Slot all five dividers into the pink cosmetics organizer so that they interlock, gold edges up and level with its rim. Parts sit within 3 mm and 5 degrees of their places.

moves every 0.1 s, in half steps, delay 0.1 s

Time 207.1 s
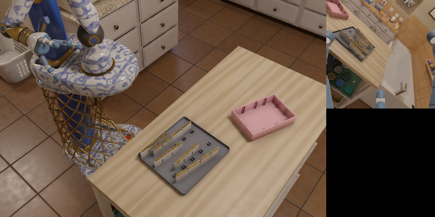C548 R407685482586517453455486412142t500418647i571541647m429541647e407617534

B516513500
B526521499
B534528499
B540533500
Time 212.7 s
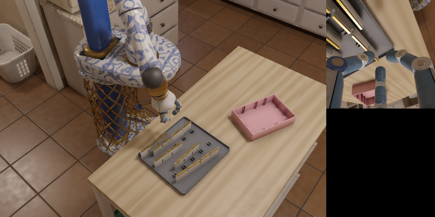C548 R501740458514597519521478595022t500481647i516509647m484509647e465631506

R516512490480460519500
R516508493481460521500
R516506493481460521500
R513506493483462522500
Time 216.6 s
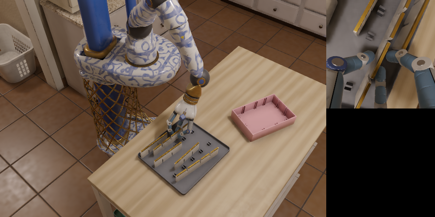C548 R507761454465588468433500574019t500482647i515509647m485509647e494638501

Rt500505500i495497500m505497500
Rt500505500i495497500m505497500
Rt500505500i495497500m505497500
Rt500500499i494497499m502499499
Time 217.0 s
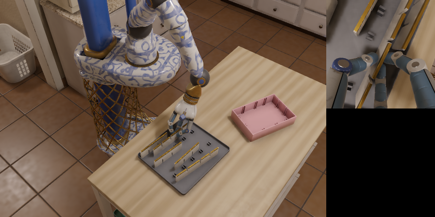C548 R507761454465588468433500574007t500488647i510506648m490506648e494638502

Rt500502499i497498498m503498498
Rt500509496i491494494m510494494
Rt500516492i486490489m516490489
Rt500518490i482488486m519487486
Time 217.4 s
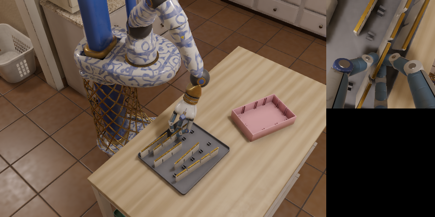C548 R507761454465588468433500574002t500489647i506505646m493505646e494638501

Ri483488487
hold
Rm517488488
hold
R500498500
R500492500i484488488m516487488
R500482500
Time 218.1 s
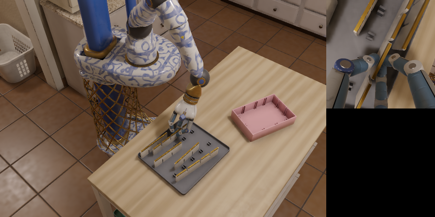C548 R507761454465588468432500574000t500490646i506504646m494504646e494638502

R500464500
R500448500
R500436500
R501430501500502500500
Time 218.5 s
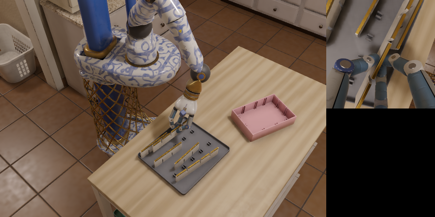C548 R507752454465588468432500574000t500490646i506504646m494504646e490632508

R508438503500510500500
R518454505500520500500i485487488m515486488
R530472505501532501500
R537486509501542501500
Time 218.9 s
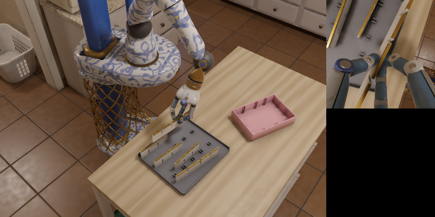C548 R510740455463588472441501581000t500490647i506504646m494504646e489630511

R542496509500548500500
R544500511500550500500
R542502509500550500500
R542502509500550500500
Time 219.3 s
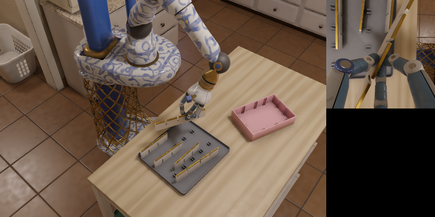C548 R519739457455588487474500596000t500490647i506504646m494504646e497636505

R544502511501550501500
R544502511500550503500
R542502509499550501500t500518490i486486489m514485488
R542502509500550500500t500517491i482489487m518489487
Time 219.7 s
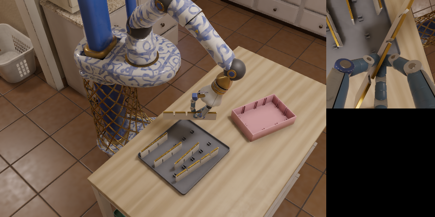C548 R529739460453588505512501599000t500490647i506504646m494504646e504644500

R541502511500550500500
R541502511500552500500
R541500511500550500500
R539502509500550500500
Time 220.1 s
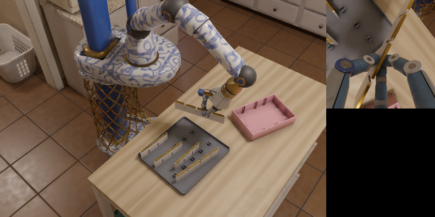C548 R538740462458588522549501587000t500490647i505504646m494504646e509651497

R541502511500552500500
R542502512500550500500
R541500511501550499500
R541500511501550499500
